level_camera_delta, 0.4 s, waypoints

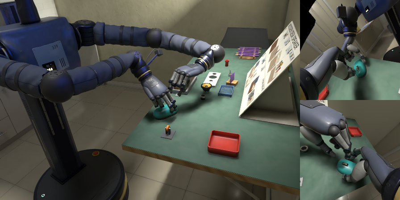R 26 450 759, 27 95 15, 48 1 -87, 65, tips 15 7 124, 24 86 125, 6 87 125, -10 40 67, -21 39 60. L 64 407 783, -45 86 -25, 75 51 42, 18, tips 15 -23 124, 15 -70 125, 6 -44 74, -10 -40 66, -21 -39 60. Camera 491, -5 49 87, 100 9 0

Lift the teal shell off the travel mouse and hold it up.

R506519503499499500485t500508500i500491500m500491500r500500500l500500500 L498527497500500500499t500500500i499500500m500500500r500500500l500500500
